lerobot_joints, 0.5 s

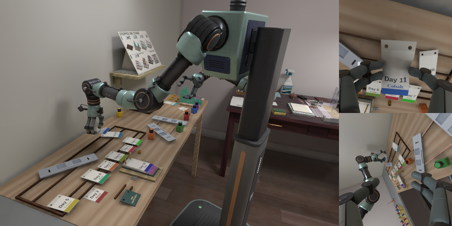R joints -29 13 139 60 -72 130, 331 -74 251, 35 79 -50, -30 -41 -86, 67, tips 0 -43 142, 12 41 143, -12 41 143. L joints 27 16 67 14 -95 110, 551 367 84, 0 0 -100, 44 -90 0, 47, tips 0 34 132, 12 -31 131, -12 -31 130. Torso joints 833. Base. Camera -315 952 615, 54 -75 -39, -80 -60 5
{"right_j1.pos": -29.5, "right_j2.pos": 12.5, "right_j3.pos": 139.0, "right_j4.pos": 60.5, "right_j5.pos": -72.5, "right_j6.pos": 130.4, "right_grip.pos": 53, "right_thumb_x.pos": 0.0, "right_thumb_y.pos": -42.9, "right_thumb_z.pos": 141.6, "right_index_x.pos": 11.5, "right_index_y.pos": 41.0, "right_index_z.pos": 143.4, "right_middle_x.pos": -11.5, "right_middle_y.pos": 41.4, "right_middle_z.pos": 142.9, "left_j1.pos": 26.8, "left_j2.pos": 15.9, "left_j3.pos": 67.5, "left_j4.pos": 14.1, "left_j5.pos": -95.1, "left_j6.pos": 110.3, "left_grip.pos": 38, "left_thumb_x.pos": 0.0, "left_thumb_y.pos": 33.8, "left_thumb_z.pos": 131.6, "left_index_x.pos": 11.5, "left_index_y.pos": -30.7, "left_index_z.pos": 130.9, "left_middle_x.pos": -11.5, "left_middle_y.pos": -30.9, "left_middle_z.pos": 130.3, "t1.pos": 833.3, "forward.pos": 0.0, "left.pos": 0.0, "turn_left.pos": 0.0}

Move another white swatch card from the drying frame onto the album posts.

{"right_j1.pos": -29.4, "right_j2.pos": 12.6, "right_j3.pos": 138.9, "right_j4.pos": 60.5, "right_j5.pos": -72.5, "right_j6.pos": 130.4, "right_grip.pos": 53, "right_thumb_x.pos": 0.0, "right_thumb_y.pos": -42.6, "right_thumb_z.pos": 141.3, "right_index_x.pos": 11.5, "right_index_y.pos": 40.8, "right_index_z.pos": 142.6, "right_middle_x.pos": -11.5, "right_middle_y.pos": 41.3, "right_middle_z.pos": 143.0, "left_j1.pos": 7.1, "left_j2.pos": 22.2, "left_j3.pos": 93.6, "left_j4.pos": 20.7, "left_j5.pos": -100.7, "left_j6.pos": 113.5, "left_grip.pos": 36, "left_thumb_x.pos": 0.0, "left_thumb_y.pos": 32.6, "left_thumb_z.pos": 131.6, "left_index_x.pos": 11.5, "left_index_y.pos": -29.2, "left_index_z.pos": 130.8, "left_middle_x.pos": -11.5, "left_middle_y.pos": -29.9, "left_middle_z.pos": 130.3, "t1.pos": 833.3, "forward.pos": -0.1, "left.pos": 0.1, "turn_left.pos": 0.0}
